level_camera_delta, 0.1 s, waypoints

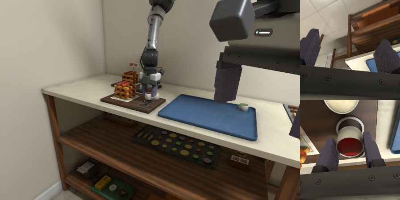R 7 276 848, 0 100 0, 88 0 -48, 43. L 142 80 207, 0 100 0, -44 0 90, 94. Base. Camera 346, 1 35 94, 100 -4 0

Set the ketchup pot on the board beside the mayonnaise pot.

R501508501500501500497 L501500500500500500500 B500500500
